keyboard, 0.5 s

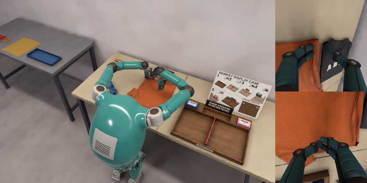R 201 1290 1323, 10 98 16, 47 -19 86, 0, tips 0 -5 145, 12 5 146, -12 3 147. L 109 1336 1568, 24 87 43, 43 -50 76, 40, tips 0 29 145, 12 -28 147, -12 -28 147. Base. Camera 2176, -1 71 71, 100 1 0

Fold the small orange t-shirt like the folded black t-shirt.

R> a71 f12 s59 k10 j6
